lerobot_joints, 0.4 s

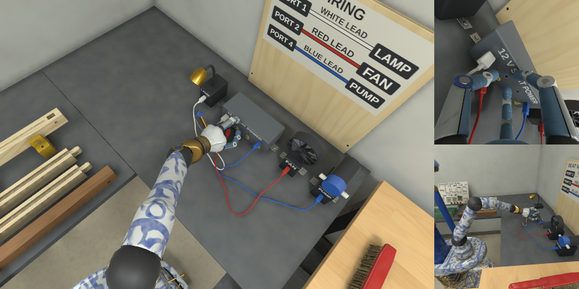R joints -3 29 28 97 66 -36 -3, 723 191 54, 93 -2 -37, 16 -88 45, 30, tips 0 -25 146, 19 11 146, -19 12 147. Torso joints 292. Base. Camera 340 -65 826, 34 29 -90, 71 -70 4
{"j1.pos": -3.5, "j2.pos": 29.1, "j3.pos": 28.0, "j4.pos": 97.3, "j5.pos": 66.1, "j6.pos": -35.5, "j7.pos": -2.6, "grip.pos": 21, "thumb_x.pos": 0.0, "thumb_y.pos": -24.7, "thumb_z.pos": 146.4, "index_x.pos": 19.3, "index_y.pos": 10.9, "index_z.pos": 146.0, "middle_x.pos": -19.3, "middle_y.pos": 11.7, "middle_z.pos": 146.7, "t1.pos": 292.1, "forward.pos": 0.0, "left.pos": 0.0, "turn_left.pos": 0.0}

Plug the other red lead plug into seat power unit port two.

{"j1.pos": -3.5, "j2.pos": 23.4, "j3.pos": 29.0, "j4.pos": 104.6, "j5.pos": 66.5, "j6.pos": -36.8, "j7.pos": 0.5, "grip.pos": 21, "thumb_x.pos": 0.0, "thumb_y.pos": -23.7, "thumb_z.pos": 146.4, "index_x.pos": 20.7, "index_y.pos": 12.0, "index_z.pos": 146.9, "middle_x.pos": -19.2, "middle_y.pos": 12.4, "middle_z.pos": 146.5, "t1.pos": 292.0, "forward.pos": 0.0, "left.pos": -0.1, "turn_left.pos": 0.0}
